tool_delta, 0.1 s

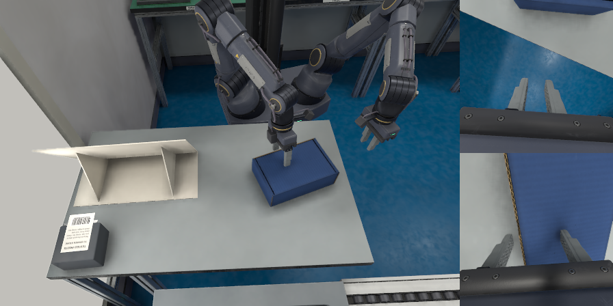R 144 814 582, 6 98 -17, 34 -18 -92, 74. L 420 768 589, 0 100 1, -34 -1 94, 26. Base. Camera 891, -3 81 59, 100 4 0

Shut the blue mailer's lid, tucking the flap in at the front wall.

R499501492501500500499 L500500500500500500500 B500500500
